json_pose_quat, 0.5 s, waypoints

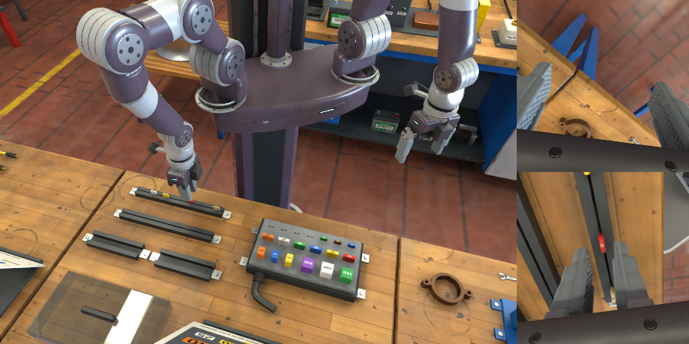R 156 -320 67, 0 0 -100, -83 55 0, 23. L 318 252 216, 0 0 -100, 0 100 0, 94. Base. Camera 816 -319 855, -64 20 -74, 29 96 0
{"right": {"position": [0.156, -0.320, 0.067], "rotation": [0.001, -0.472, 0.882, -0.001], "gripper": 0.023}, "left": {"position": [0.318, 0.252, 0.216], "rotation": [0.001, 0.000, -1.000, 0.000], "gripper": 0.094}, "base": [0.000, 0.000, 0.000]}

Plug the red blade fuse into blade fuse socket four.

{"right": {"position": [0.157, -0.320, 0.036], "gripper": 0.017}}
